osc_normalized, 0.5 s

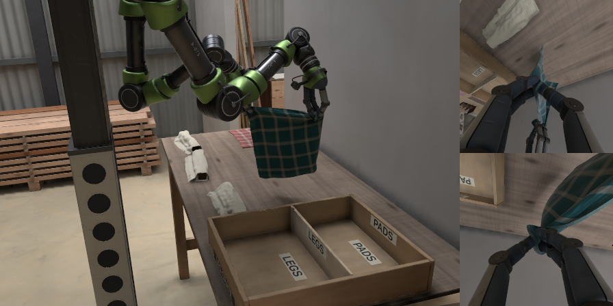R 590 -60 316, 16 3 -99, -29 96 -1, 0, tips 0 -6 146, 12 6 147, -12 6 148. L 394 75 316, 28 -24 -93, 65 76 0, 0, tips 0 7 147, 12 -5 148, -12 -7 147. Base. Camera -19 -1272 685, 23 91 -35, 96 -26 -4

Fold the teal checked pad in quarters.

[-0.015, -0.005, -0.047, -0.159, -0.073, -0.049, 1.00, 0.000, 0.000, 0.000, 0.000, 0.000, 0.000, 0.000, 0.000, 0.000, -0.006, -0.018, -0.047, 0.000, 0.000, 0.000, 1.00, 0.000, 0.000, 0.000, 0.000, 0.000, 0.000, 0.000, 0.000, 0.000, 0.000, 0.000, 0.000]
